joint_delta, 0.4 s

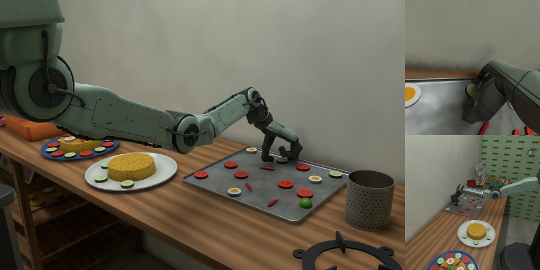R joints 8 57 40 -27 -71 48, 867 -188 6, 0 0 -100, 60 -80 0, 28, tips 22 23 129, 22 89 130, 8 53 89, -13 48 79. Torso joints 523. Base. Camera -354 -586 547, 82 47 -33, 49 -87 -4

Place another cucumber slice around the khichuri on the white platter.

R492475548500476497499t500500500i500500501m500500500r500500500 B500500500
